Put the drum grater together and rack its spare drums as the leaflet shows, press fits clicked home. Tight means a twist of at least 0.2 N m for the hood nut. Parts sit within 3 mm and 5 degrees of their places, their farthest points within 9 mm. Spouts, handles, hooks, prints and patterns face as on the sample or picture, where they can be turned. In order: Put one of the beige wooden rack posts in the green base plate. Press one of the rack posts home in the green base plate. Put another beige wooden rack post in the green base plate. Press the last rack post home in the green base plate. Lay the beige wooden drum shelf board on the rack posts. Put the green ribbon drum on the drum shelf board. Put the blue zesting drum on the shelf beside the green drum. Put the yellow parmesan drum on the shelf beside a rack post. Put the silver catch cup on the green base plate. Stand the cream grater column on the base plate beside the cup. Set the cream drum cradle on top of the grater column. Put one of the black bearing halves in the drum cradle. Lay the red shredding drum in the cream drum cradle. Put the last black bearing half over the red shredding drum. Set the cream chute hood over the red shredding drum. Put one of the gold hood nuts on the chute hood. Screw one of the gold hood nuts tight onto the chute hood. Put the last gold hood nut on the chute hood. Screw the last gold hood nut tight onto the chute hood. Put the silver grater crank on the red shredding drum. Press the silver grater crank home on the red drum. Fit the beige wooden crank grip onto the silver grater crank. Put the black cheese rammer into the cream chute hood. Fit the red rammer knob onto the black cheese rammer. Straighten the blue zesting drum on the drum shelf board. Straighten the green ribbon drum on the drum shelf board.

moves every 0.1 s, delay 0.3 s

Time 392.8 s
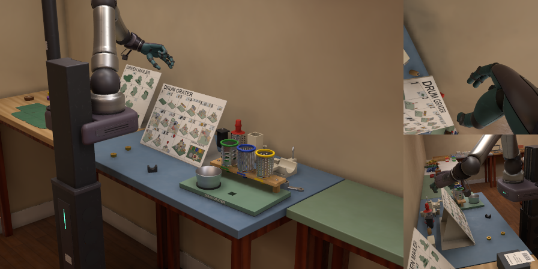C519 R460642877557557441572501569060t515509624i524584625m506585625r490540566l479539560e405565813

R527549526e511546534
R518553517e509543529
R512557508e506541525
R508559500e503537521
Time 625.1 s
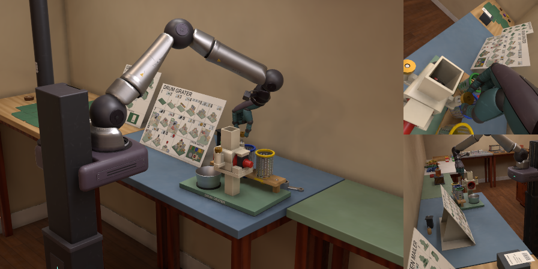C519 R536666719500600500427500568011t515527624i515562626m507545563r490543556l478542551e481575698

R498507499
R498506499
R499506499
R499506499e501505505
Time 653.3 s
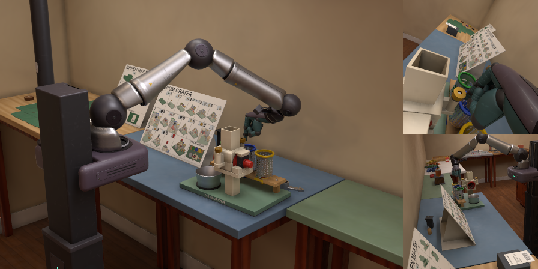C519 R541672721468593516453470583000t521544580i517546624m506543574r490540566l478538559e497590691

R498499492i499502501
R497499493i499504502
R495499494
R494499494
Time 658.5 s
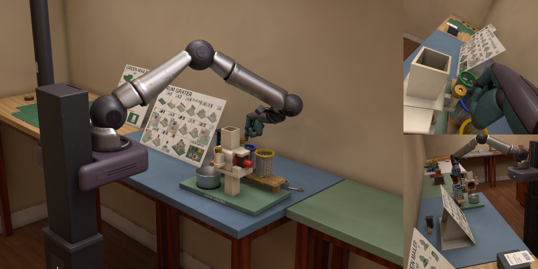C519 R542672719468594515452470583000t521544580i517551626m506543574r490540566l478538559e498591690

R492499492
R490500493i500498499
R490500494i500500501
R490499496
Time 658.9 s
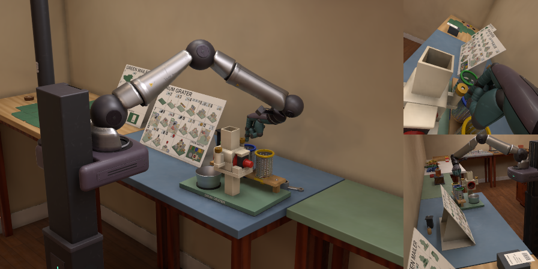C519 R542672717468593515453470583000t521544580i517546624m506543574r490540566l478538559e498590689

R491499497i500501501
R491499498i499504501
R491500498
R491500499i499506502
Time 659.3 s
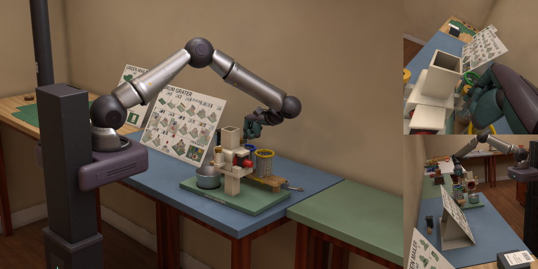C519 R539672715467593515452470583000t521544580i518544623m506543574r490540566l478538559e497588689

R492499499i499507502
R492499501
R492499502
R492499504i498510503e495498507
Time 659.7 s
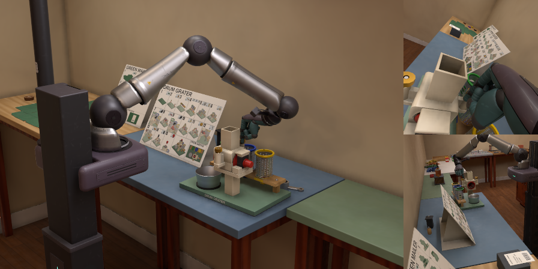C519 R536672714467593515452470583000t521544580i518545623m506543574r490540566l478538559e496586690

R492499505
R494499507i499506502
R495499508i499502501
R497500508i500500501
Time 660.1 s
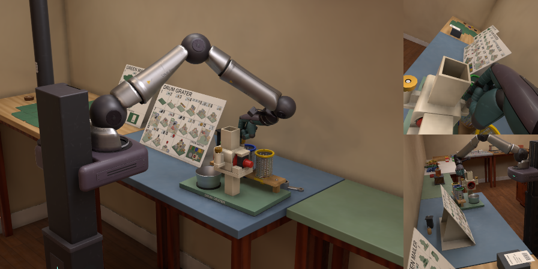C519 R534672715467593515452470583000t521544580i517548623m506543574r490540566l478538559e494585691

R498500508i500499500
R500500508i499502501
R502499508i500500499
R503499508
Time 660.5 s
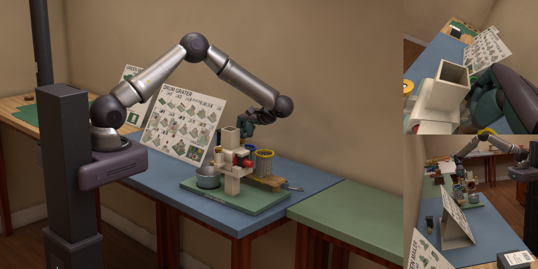C519 R533672717467593515452470583000t521544580i518545623m506543574r490540566l478538559e493585692

R504500507
R506499506i499502501
R508499505i500496499
R508499503i501493498
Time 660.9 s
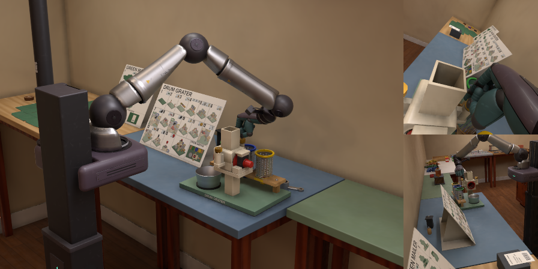C519 R533672720467593515452470583000t521544580i518547623m506543574r490540566l478538559e493586693

R508499502i502490497
R508499502i502490496
R508499501
R509500499i501489495
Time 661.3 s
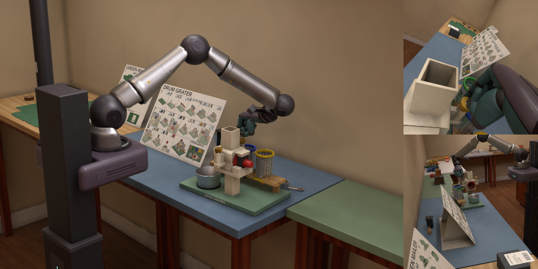C519 R535672722467593515452470582000t521544580i517550625m506543574r490540566l478538559e494587693

R509500498i501491496
R509499496
R508499495i502491496
R507499494
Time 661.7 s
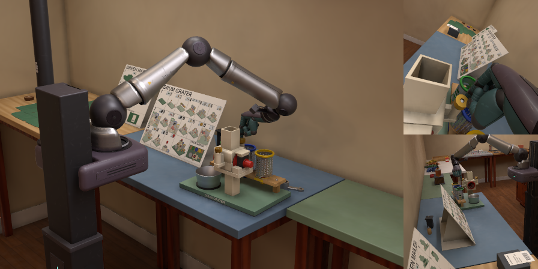C519 R538672723467593515452470582000t521544580i517547624m506543574r490540566l478538559e496589693

R506499493i502491496
R505499492i501491496
R503499491i501491496
R502500491i501493497
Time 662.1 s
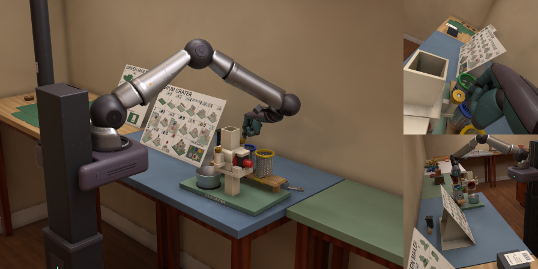C519 R540672722467593515452470582000t521544580i519544623m506543574r490540566l478538559e497590692

R501500492i499502502
R500500493i499506503
R498499493i499506503
R497499492i499506502
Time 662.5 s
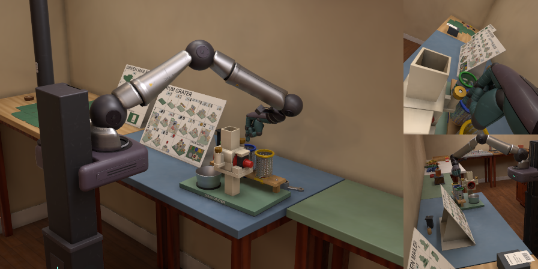C519 R542672719467593515452470583000t521544580i519538621m506543574r490540566l478538559e498591690

R495499492
R494499493
R492499494
R492499495
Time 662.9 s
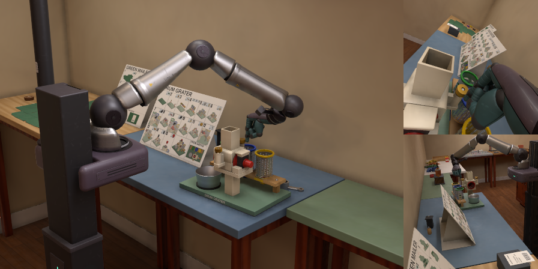C519 R541672717467593515452470583000t521544580i518545623m506543574r490540566l478538559e498590689

R491499496i499504501e496497504
R491499496
R491500497i499505502
R491500498
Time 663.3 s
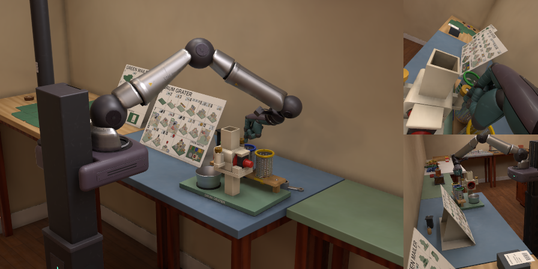C519 R540672715467593515452470583000t521544580i518544623m506543574r490540566l478538559e497589689

R491500499i499506502
R491499500i499508502
R491499501i499508503
R492499503
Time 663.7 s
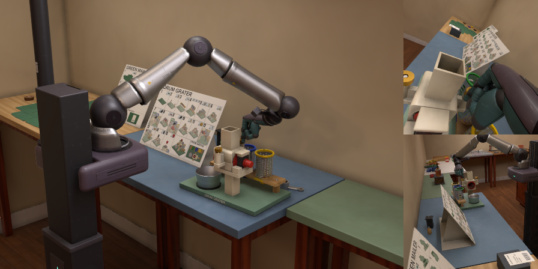C519 R537672714467593515452470583000t521544580i518545623m506543574r490540566l478538559e496587690

R492499505i498508502
R492500506
R494500507i499506502
R496500508i499507502
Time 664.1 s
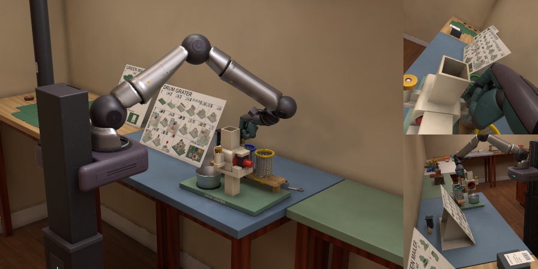C519 R535672714467593515452470583000t521544580i518546624m506543574r490540566l478538559e494586691

R497499508
R498499509i499505502
R500499509
R501499509i498507502
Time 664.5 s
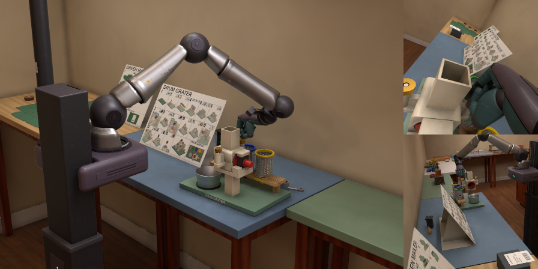C519 R533672716467593515452470583000t521544580i517548624m506543574r490540566l478538559e494585692

R503499510i499506502
R505499510
R499500498500500500500i498508503
Ri498507502
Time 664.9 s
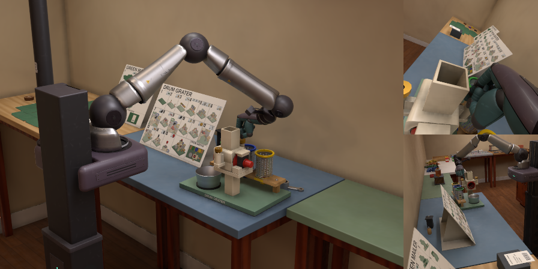C519 R533672718467593515452470583000t521544580i518546624m506543574r490540566l478538559e493585692

hold
Ri499503500
R499499498
hold
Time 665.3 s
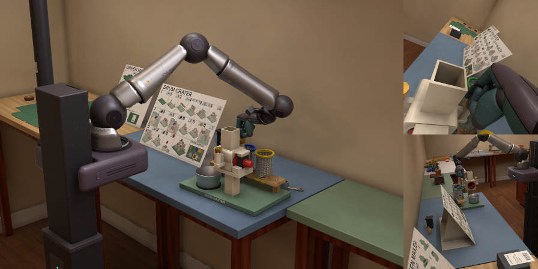C519 R533673718467593515452470582000t521544580i517551625m506543574r490540566l478538559e494585692

R500498499
R499494499i499503501
R498488499i499502500
R499479499i499501500
R500474498i500497499
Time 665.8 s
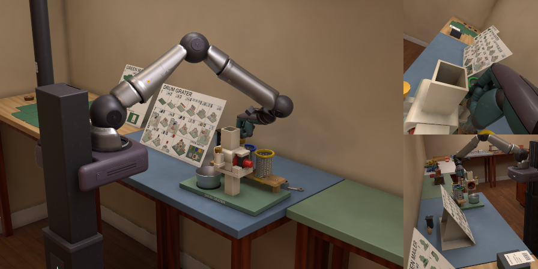C519 R533672718467593515452470583000t521544580i517551625m506543574r490540566l478538559e493585692

R501475498i501496499
R502480497i501496499
R501488498
hold
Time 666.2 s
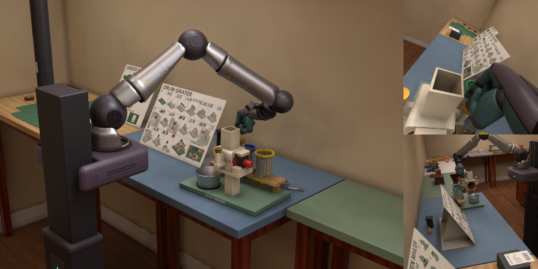C519 R533666718467593515452470583000t521544580i517551625m506543574r490540566l478538559e491581691

hold
hold
hold
Rt500500504i499505501
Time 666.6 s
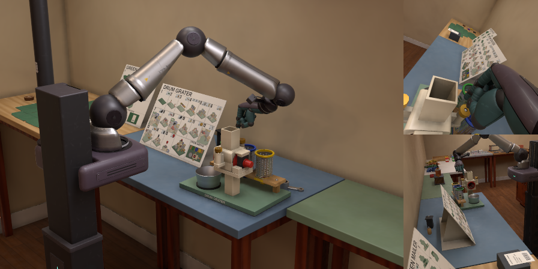C519 R534662717467593515452470583000t521544580i517548625m506543574r490540566l478538559e491580690

Rt499496523i498521504
Rt496476541i497541503
Rt495452538i499548498l501500500
Rt495449520i500536495
Rt498466503
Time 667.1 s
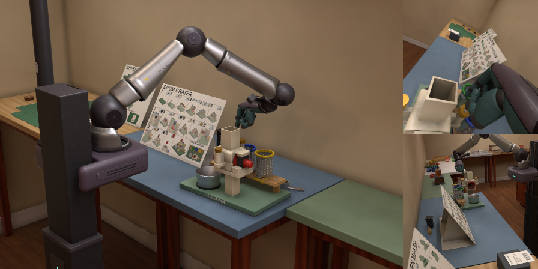C519 R534662717467593515452470583001t520540603i515569629m506543575r490540566l478538559e491580690

Rt499485498i500507498
Rl501501500
hold
hold
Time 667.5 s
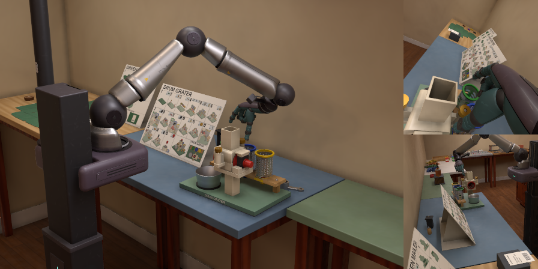C519 R534662717467593515452470583069t515490624i515605624m506543574r490540566l478538559e491580690

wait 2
Rt500508502i500492502
Rt500515502i500483502
Rt500514501i500484501
Ri500489500
Ri500490499
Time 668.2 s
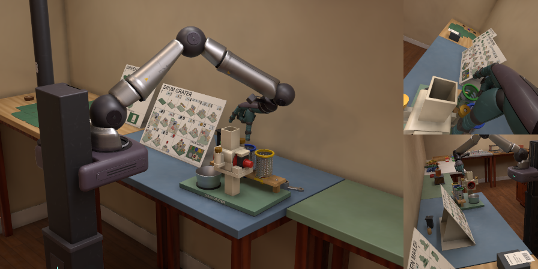C519 R534662717467593515452470583066t515492624i515601625m506543574r490540566l479539559e491580690

Rt500503498i500488500
Rt500509499i500488500
Rt500511500i500495500
Rt500512500i500496500
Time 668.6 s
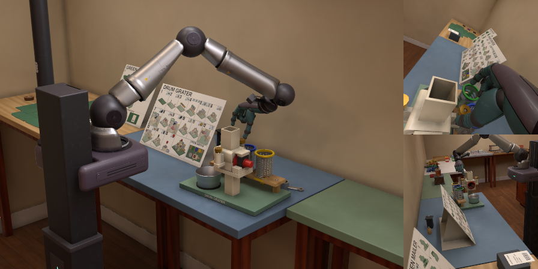C519 R534662717467593515452470583044t515504625i515583625m506543574r490540566l479539559e491580690

Rt500501500
Rt500504500i500491499m500500498r500500499l500500499
Rt500503500i500499500m500501500r500500501l500499500
Rr500500501
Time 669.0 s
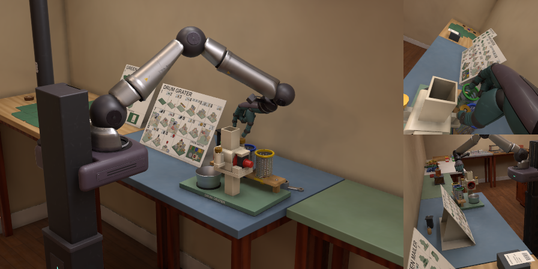C519 R534662717467593515452470583028t515516624i515574625m506543574r490540566l479539559e491580690

Ri500501500m500500501r500500501l500500501
Rt500507499i500492499m500500499r500500498l500501499
Rt500503500i500498500m500499500r500500499l500501500
Rt500501500i500503500m500500501r499500500
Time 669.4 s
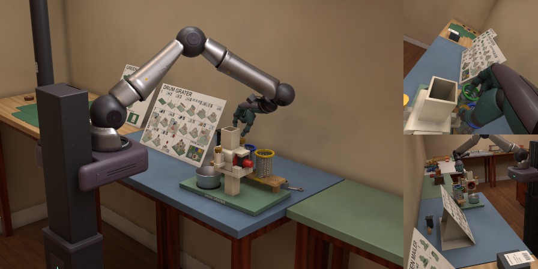C519 R534662717467593515452470583024t515519624i515572625m506544574r490540566l479538559e491580690

R499500499500498499500m500500501r500500501
R500500500500496498500
R500501500500491495500t500499500e499504507
R500502501500487493500
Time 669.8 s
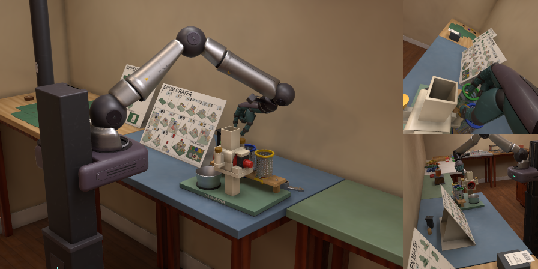C519 R534662717467593515452470583020t515522624i516571625m506543574r490540566l478539559e491580690

R500503501499483491500
R500504501499481490500
R500504501499480489500
R500504501500479489500
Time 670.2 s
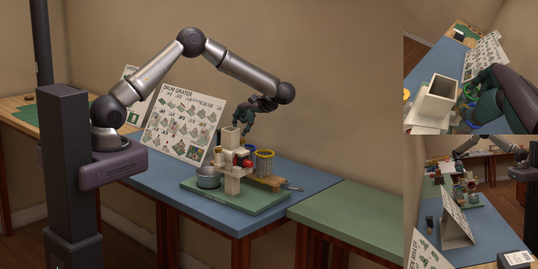C519 R534663717471595511443473577022t515521624i515573625m506543574r490540566l478540559e491581692

R500504501500479489500
R500504501499479489500
R501504501499479488500
R500504501499479488500e493496506
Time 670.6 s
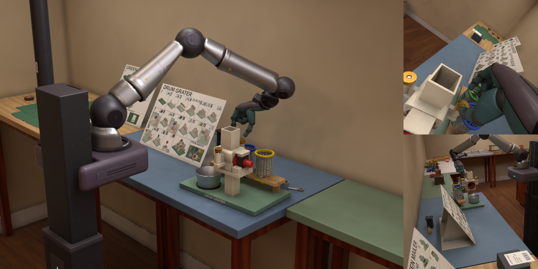C519 R535664718481598505424482562022t515521624i515573625m506543574r490540566l478540559e489582695

R500506500499481490500
R500509500500484491500
R500513499500488494500
R500516500500493496500
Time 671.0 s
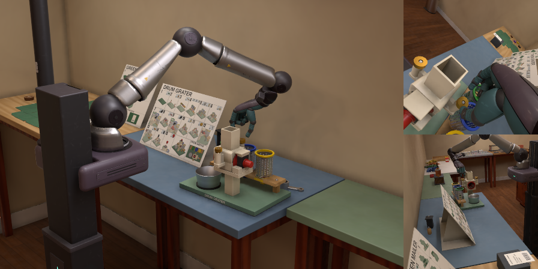C519 R536666718493600501410493542022t515521624i515573625m506543574r490540566l478540559e487581697

R499515499
R499512499
R499507499
hold
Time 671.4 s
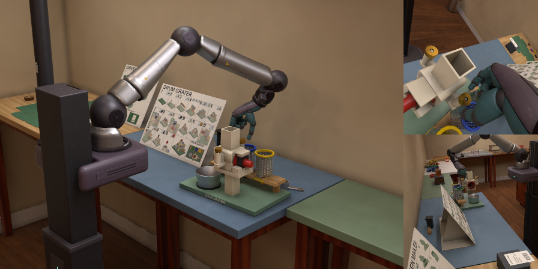C519 R536671718500600500405500530022t515521624i515573625m506543574r490540566l478540559e486581699

hold
hold
R500499499500499500500i500501500
Rt500505500i500496500m500500499r500500499
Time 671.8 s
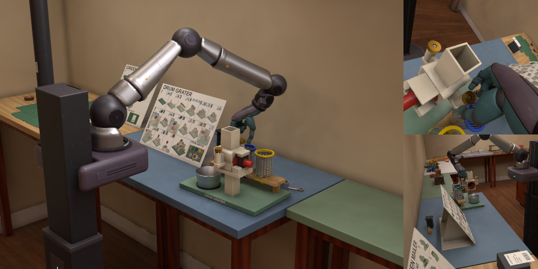C519 R536673718500600500405500530022t515521624i515573625m506543574r490540566l478540559e487582699

Rt500501500i500501500m500501500r499500500
Rt500506499i500494499m500500499r500500499l501500499
Rt500498500i499500500m500500501r500500501l501500500
hold
hold
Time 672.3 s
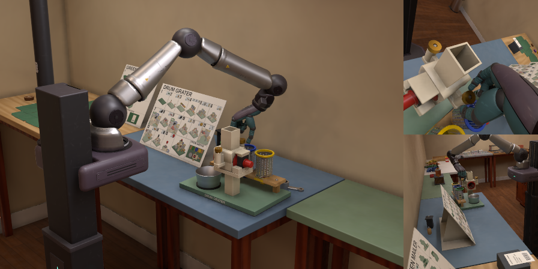C519 R536673718500600500404500529018t515524624i515570625m506543574r490540566l479539559e487582699

Rt500504500i500496500
R500500500t500504500
Rt500504500
Rt500503500i500496500
Rt500503500i500496500
Rt500503500i500501500
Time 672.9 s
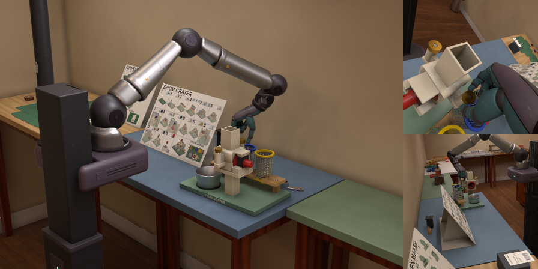C519 R536673718500600500404500529015t515526624i515568625m506543574r490540566l479539559e487583699

Rt499500500i500499500
Rt501514496i502485496m500500498r500500498l500500499
Rt503527490i505471489m500500497r500500497l500500497
Rt505536484i507463482m500500497
R499499499m500500497r500500497
Ri499467483m500500497r500500497l501500498
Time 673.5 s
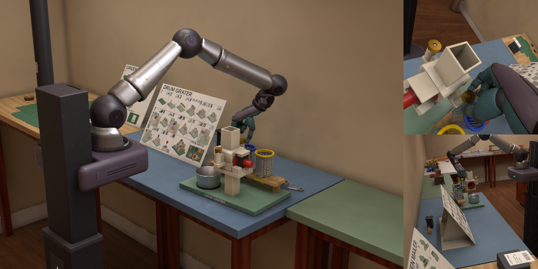C519 R536673719500600500404500529010t515530624i519565625m506543573r490540565l479540558e487583699

Rt508535484m500500497l501501498
Ri505467484m500500497r500500497l501501498
Rm500500497l500500498
R500499502500503499500t508535483m500500497r500501497l500500498
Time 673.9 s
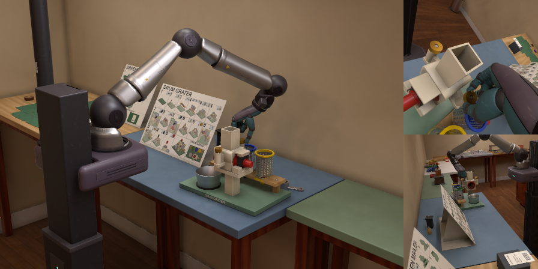C519 R536673718500600500404500529008t513530624i517563625m506544569r490540561l479540555e487583699

R500499502500507499500
R500498503501510499500t502531485i506467483m500500497r500501498l500501498
R501498503501510500500
R501498503501509499500
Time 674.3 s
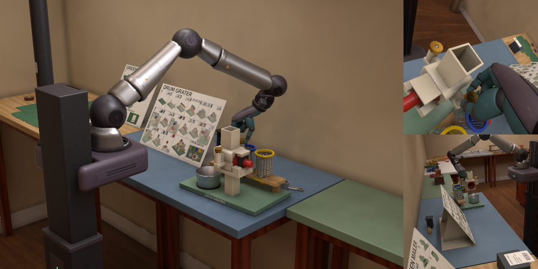C519 R536674717500600499405500531005t520534623i516563625m506544566r490541558l479540553e487582699

R501498504501507499500t500530485m500501499r499501499l500501499
R501498504501505499500
R501498504501504499500
R501498504501504499500m500501500r500502499
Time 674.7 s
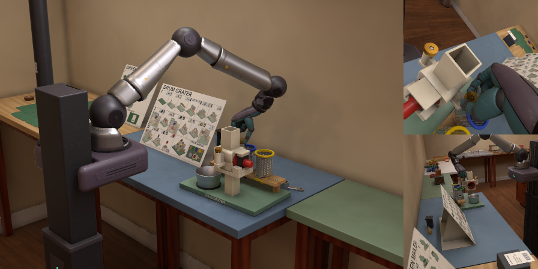C519 R536673717500600499409500541005t519534623i516563625m506544563r490541557l478541552e487581698

R501498504501504499500
R501498504501504499500
R501498504501504499500
R501498505501504499500
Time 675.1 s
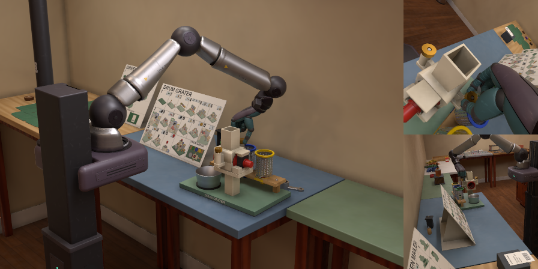C519 R536673717500600499410500544006t518533623i516563625m506545563r490543556l478542551e487580698

R501498505501504499500
R502498505501504500500
R502498505501504500500
R502498505501505499500
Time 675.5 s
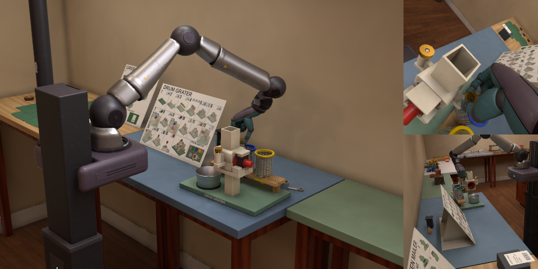C519 R536674717500600499412500548006t518533623i516563624m506545563r490543556l478542551e486580697

R502498505501505499500
hold
R502498504501504499500t501530486
R502498504501504499500
